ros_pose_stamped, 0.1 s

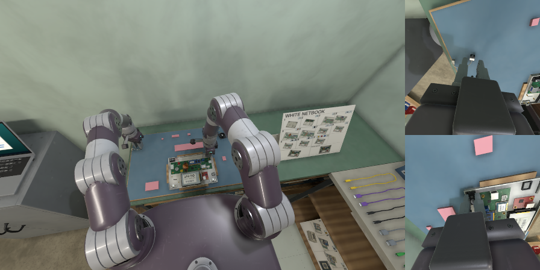R 443 -117 39, 1 0 -100, -100 1 -1, 13. L 558 291 56, 0 0 -100, -39 -92 0, 24. Base. Camera 14 -10 852, 57 -9 -81, -16 -99 0
right_pose: {position: {x: 0.4434, y: -0.1169, z: 0.0387}, orientation: {x: -0.704, y: 0.710, z: -0.001, w: 0.003}}
right_gripper: {position: 0.0127}
left_pose: {position: {x: 0.5583, y: 0.2911, z: 0.0561}, orientation: {x: 0.980, y: -0.199, z: -0.001, w: 0.001}}
left_gripper: {position: 0.0237}
base: {forward: 0.0000, left: 0.0000, turn_left: 0.000}

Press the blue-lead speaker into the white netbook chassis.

right_pose: {position: {x: 0.4429, y: -0.1172, z: 0.0301}, orientation: {x: -0.704, y: 0.710, z: -0.001, w: 0.002}}
right_gripper: {position: 0.0000}
left_pose: {position: {x: 0.5586, y: 0.2910, z: 0.0559}, orientation: {x: 0.980, y: -0.199, z: -0.002, w: 0.000}}
base: {forward: 0.0001, left: -0.0001, turn_left: 0.000}
